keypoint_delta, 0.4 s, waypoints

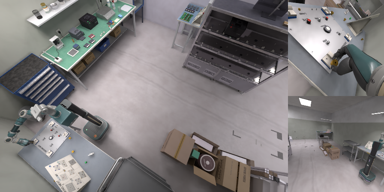R -1468 1670 104, 1 100 -2, 96 -2 -27, 18, tips 15 29 124, 24 61 125, 6 63 125, -10 43 56, -22 42 51. Base. Camera 2585, 1 91 42, 100 -1 0

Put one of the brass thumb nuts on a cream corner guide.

R501502500495499502504499499t500497500i500502500m500503500r500500500l501499500 B500500500
